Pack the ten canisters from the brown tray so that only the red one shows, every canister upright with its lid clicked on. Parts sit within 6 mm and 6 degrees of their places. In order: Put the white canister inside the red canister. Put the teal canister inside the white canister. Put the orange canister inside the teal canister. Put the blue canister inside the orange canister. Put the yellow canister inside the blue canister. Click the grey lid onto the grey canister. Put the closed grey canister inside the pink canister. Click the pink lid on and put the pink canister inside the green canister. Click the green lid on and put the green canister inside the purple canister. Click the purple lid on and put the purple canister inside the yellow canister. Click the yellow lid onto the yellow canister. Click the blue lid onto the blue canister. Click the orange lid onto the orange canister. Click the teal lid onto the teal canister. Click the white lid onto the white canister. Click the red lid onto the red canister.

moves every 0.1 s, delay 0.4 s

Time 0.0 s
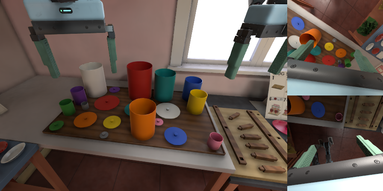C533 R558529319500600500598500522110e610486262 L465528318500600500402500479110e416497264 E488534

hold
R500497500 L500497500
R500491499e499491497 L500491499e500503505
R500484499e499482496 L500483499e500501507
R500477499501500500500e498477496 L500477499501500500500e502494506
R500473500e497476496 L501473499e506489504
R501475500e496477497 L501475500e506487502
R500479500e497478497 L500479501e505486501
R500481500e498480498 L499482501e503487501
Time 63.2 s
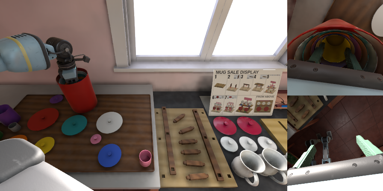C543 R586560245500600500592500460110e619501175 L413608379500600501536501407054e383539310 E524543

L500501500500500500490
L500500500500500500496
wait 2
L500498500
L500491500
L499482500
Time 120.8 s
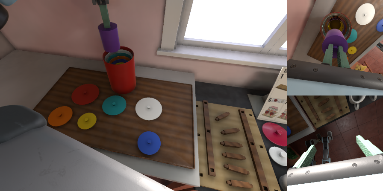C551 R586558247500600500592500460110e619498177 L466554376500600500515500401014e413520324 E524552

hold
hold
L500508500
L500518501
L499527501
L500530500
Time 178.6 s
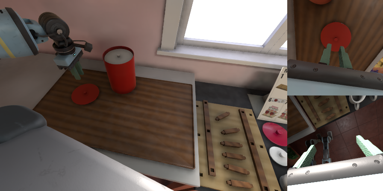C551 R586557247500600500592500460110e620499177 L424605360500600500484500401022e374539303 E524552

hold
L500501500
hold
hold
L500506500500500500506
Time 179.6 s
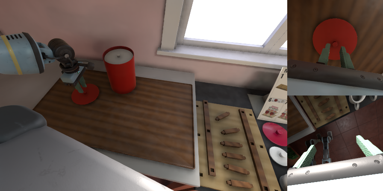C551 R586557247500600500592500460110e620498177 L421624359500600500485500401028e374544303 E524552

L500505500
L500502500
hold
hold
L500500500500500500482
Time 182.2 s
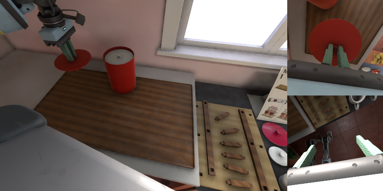C551 R586558247500600500592500460110e620499177 L429578362500600500485500401014e375535305 E524552

L549498518
L545505516
L534511512
L520515507
L508513503
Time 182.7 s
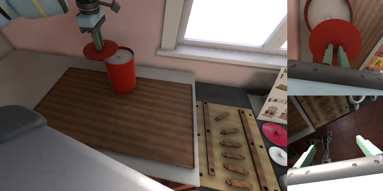C551 R586558247500600500592500460110e619498177 L456572372500600500485500401014e398529320 E524552

L502507501
hold
hold
L500503500
L500507500
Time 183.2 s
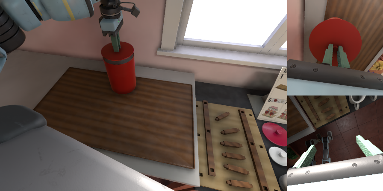C551 R586558247500600500592500460110e619498177 L469578377500600500485500401014e412531326 E524552

L500510500
L500510500
L500510500
L500510500
L500510499
L500514500
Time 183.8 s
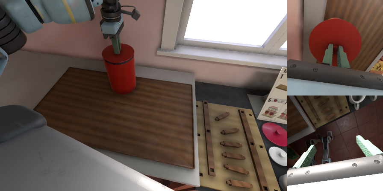C551 R586558247500600500592500460110e620498177 L469581377500600500485500401014e412532326 E524552

L500519500
L500521499e499506500
L500521499e499505500
Le499507500
hold
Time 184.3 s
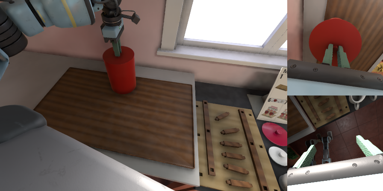C551 R586558247500600500592500460110e620498177 L469584377500600501485501401014e412534326 E524552

hold
L500514499
L500507499
L500503499
L500500499
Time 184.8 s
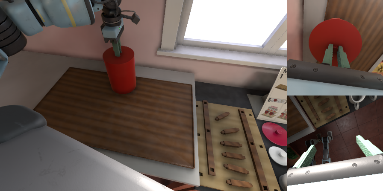C551 R586558247500600500592500460110e620498178 L469584378500600502485502401014e412533326 E524552

hold
hold
L500500499499500500521
hold
hold
L500500500
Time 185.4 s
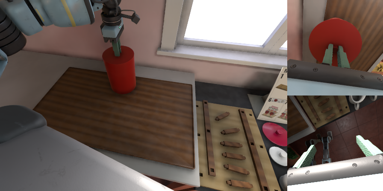C551 R586557247500600500592500460110e619498177 L469584377500600501485501401014e411533325 E524552

hold
hold
hold
hold
L500496500
L500488499
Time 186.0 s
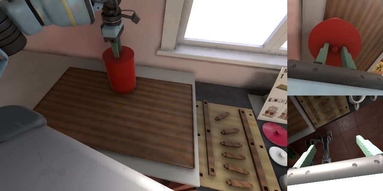C551 R586557247500600500592500460110e619498177 L469584377500600500485500401035e412533326 E524552

L498483493
L495482482
L491483470
L487483461e469493487
L485482456e468491485
L486482453
L486484454
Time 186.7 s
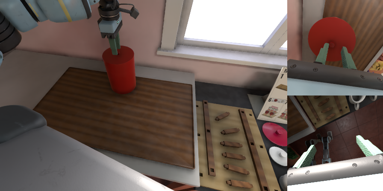C551 R586557247500600500592500460110e619498177 L468577373500600500485500401035e409530325 E524552

L488484459
L490488467
L492491476
L495494485
hold
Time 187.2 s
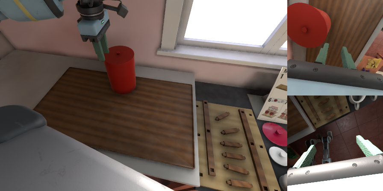C551 R586558247500600500592500460110e619498177 L461568350500600500485500401035e393527317 E524552

L500500499
hold
hold
hold
hold
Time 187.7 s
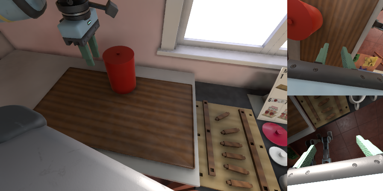C551 R586558247500600500592500460110e619498177 L457564339500600500485500401035e387527314 E524552

hold
hold
hold
hold
hold
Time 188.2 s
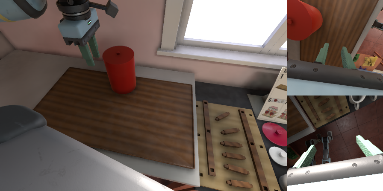C551 R586558247500600500592500460110e619498177 L458564339500600500485500401035e387527314 E524552

hold
hold
hold
hold
hold
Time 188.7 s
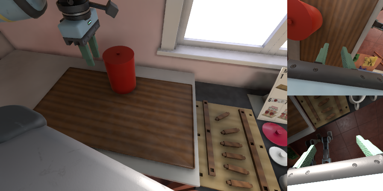C551 R586558247500600500592500460110e619498177 L458564339500600500485500401035e387527314 E524552

done
